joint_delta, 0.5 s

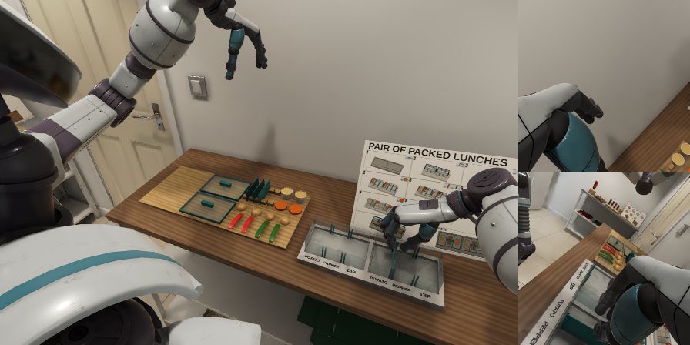R joints 92 54 -79 78 127 -80 -90, 706 -294 105, -3 16 -99, -28 95 16, 10, tips 21 42 153, 30 73 155, 6 74 155. L joints 101 45 -43 106 62 -108 43, 720 240 488, 0 0 -100, -100 0 0, 119, tips 22 14 152, 30 -130 154, 6 -130 154. Torso joints 501. Base. Camera 88 -388 716, 59 57 -57, 66 -75 -6

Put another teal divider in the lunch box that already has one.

R515461488530518543552499t500500500i500500500m500500500 L501499500499500499500500 B500500500
